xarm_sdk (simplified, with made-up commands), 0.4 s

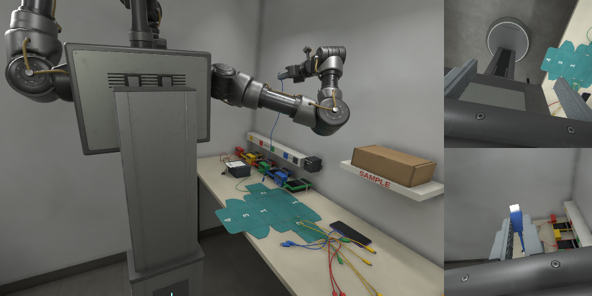R 197 -636 635, 96 10 -25, 10 -100 0, 15. L 262 -58 639, 0 0 -100, 0 -100 0, 110. Base. Camera -680 95 653, 85 -42 -32, -43 -90 3
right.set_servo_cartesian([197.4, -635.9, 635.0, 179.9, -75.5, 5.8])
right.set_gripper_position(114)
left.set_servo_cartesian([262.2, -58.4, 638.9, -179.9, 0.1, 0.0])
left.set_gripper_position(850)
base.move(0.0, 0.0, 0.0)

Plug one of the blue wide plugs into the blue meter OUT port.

right.set_servo_cartesian([194.7, -633.0, 625.4, 178.9, -74.9, 6.7])
right.set_gripper_position(2)
left.set_servo_cartesian([260.1, -58.4, 639.3, -179.9, 0.1, 0.0])
base.move(-0.3, 0.0, 0.0)
